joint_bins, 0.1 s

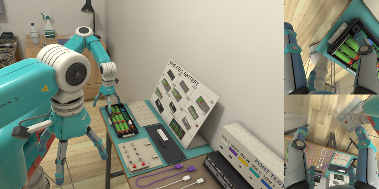R joints 151 75 -105 106 138 -99 -33, 344 -238 329, 0 0 -100, 0 100 0, 126, tips 0 -73 123, 72 0 123, 0 72 123, -72 0 123. L joints 113 103 -111 141 -81 73 77, 300 356 49, -1 0 -100, 93 37 -1, 126, tips 0 70 123, 95 0 110, 0 -70 124, -96 0 109. Torso joints 306. Base. Camera 484 -544 699, 1 85 -53, 99 6 11

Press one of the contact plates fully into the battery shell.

128 128 128 128 128 128 128 255 128 128 128 128 128 128 128 128 128 128 128 128 124 125 131 124 130 129 94 220 128 126 128 128 128 128 128 129 128 128 128 128 128 128 128 128
